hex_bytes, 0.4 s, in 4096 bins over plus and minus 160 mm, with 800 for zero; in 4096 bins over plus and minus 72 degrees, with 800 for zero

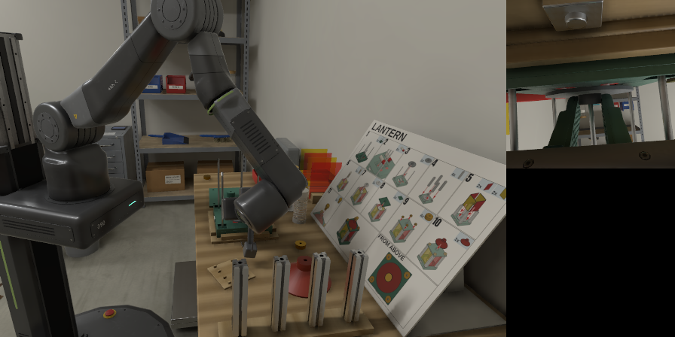R -19 355 730, -17 44 88, -98 -1 -18, 22. Base. Camera 406, 1 32 95, 100 -3 0

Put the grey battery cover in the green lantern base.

83580281B800800800B33800800800
